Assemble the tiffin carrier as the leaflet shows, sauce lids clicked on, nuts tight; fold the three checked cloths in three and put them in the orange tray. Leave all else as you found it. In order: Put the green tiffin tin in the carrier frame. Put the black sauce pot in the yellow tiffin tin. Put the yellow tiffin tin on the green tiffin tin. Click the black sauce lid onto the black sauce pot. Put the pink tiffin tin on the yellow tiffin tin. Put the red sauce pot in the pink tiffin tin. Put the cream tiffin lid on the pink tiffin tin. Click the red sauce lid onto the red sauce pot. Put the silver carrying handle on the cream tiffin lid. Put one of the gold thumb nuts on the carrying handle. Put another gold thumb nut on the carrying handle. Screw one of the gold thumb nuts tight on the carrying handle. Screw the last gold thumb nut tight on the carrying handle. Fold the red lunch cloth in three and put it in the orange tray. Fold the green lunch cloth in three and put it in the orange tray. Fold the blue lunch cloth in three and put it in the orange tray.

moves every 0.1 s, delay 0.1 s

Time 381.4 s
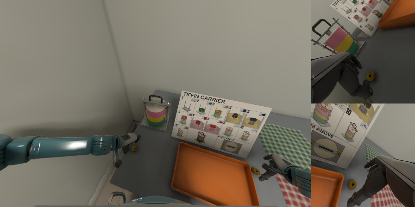C546 R630642282500600500569500572072t515488623i515606624m506544574e637539222 L469648308500600500437500422025t516481607i517425608m506456574e388572272 E500546

R500504499t501516500i500484497 L500502500
R500506499t500513496i500488493 L501503500
R500507498499500499500t500510490i500489486 L501504500501499500500
R501507498t501511484i501489486 L501504500
R501508498t501509486i501491489 L500504500
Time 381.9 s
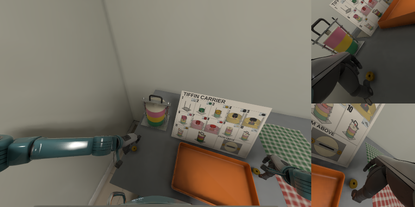C546 R630645281500600500569500572038t515509618i515582615m506544574e638540225 L470650309500600500437500422025t516481607i517425608m506456574e389574272 E500546

R500508499t500504492i500497495 L500504500
R500508499t500504497i500498499 L500504500
R500508500t499500501 L501504500
R500508500t500503500i501495499m500500499 L501504500
R500508500t500502499i500499500m500499500 L501504500
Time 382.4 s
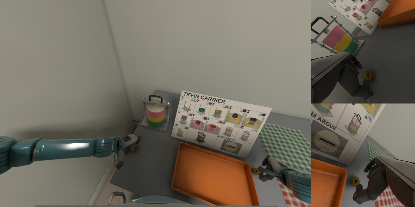C546 R630648281501600499569500572027t516517607i516575608m506544574e638542227 L470651309500600501438500422025t516481607i517425608m506456574e389575272 E500546

R500508500t500502499i500497499 L501504500
R500508500t500501499i499502501m500500501 L501504500
R500507500i500502500 L500504500
R500507500 L500503500
R500505500i500501500 L500502500
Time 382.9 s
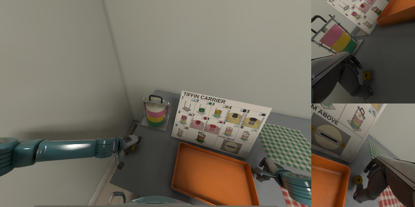C546 R630653281500600499569500572024t516519607i516574608m506543574e638544231 L470654309500600500438500422025t516481607i517425608m506456574e390576271 E500546

R500503500
L500501500
R500501500
hold
hold
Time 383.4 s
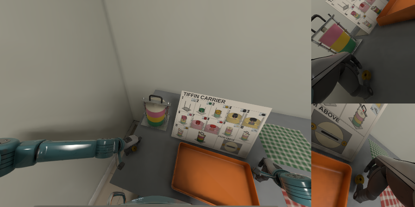C546 R630654281501600499569500572025t516519607i516575608m506544575e638545232 L470654309500600500438500422025t516481607i517425608m506456574e390577271 E500546

hold
R500501500 L500501500
R500503500 L501503500
R500505500 L501505500
R500506500 L500506501
R500505500 L500506500
R500504500 L501504500
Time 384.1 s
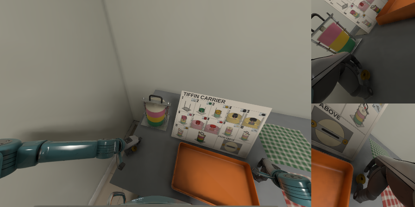C546 R630656281500600499569500572025t516519607i516575608m506544575e637547234 L470656309500600500438500422025t516481607i517425608m506456574e391578271 E500546

R500503500 L501502500
R500502500 L500502500
R500502499 L500503500
R500502499
R500503500 L500502500
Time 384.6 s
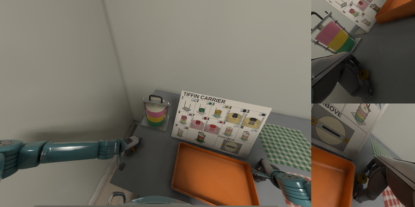C546 R630658281501600499569500572025t516519607i516575608m506544575e637547235 L470658309500600500438500422025t516481607i517425608m506456574e392579271 E500546

L500502500
R500502500 L500503500
R500503500
R500500500 L500500500
hold
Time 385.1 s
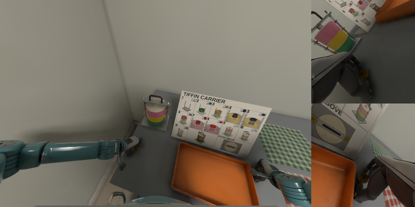C546 R630659281501600500569500572025t516519606i516575607m506544575e637548236 L471659309500600501438501422025t516481607i517426607m506456574e392579271 E500546

hold
Li499499500
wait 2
Rt501501500i500499500 Lt500499500i500501501
Rt501505500i500495500 Lt501495500i501505501
Li501505500
Ri501495500 Li501505500
Ri500495500 Li500505500
